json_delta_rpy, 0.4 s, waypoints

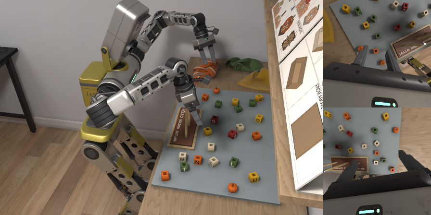R 440 -255 302, 37 8 -93, 21 -98 0, 110. L 437 258 250, 35 -29 -89, -63 -78 0, 47. Base. Camera 538 -1213 1027, -19 78 -59, 98 21 -4

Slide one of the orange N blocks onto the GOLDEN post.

{"right": {"position": {"x": 0.1, "y": 0.1, "z": 0.1}}, "left": {"position": {"x": -1.9, "y": 3.5, "z": -53.5}, "rotation": {"roll": -3.4, "pitch": -3.8, "yaw": -24.1}}, "base": {"forward": -0.1, "left": 0.0, "turn_left": 0.0}}
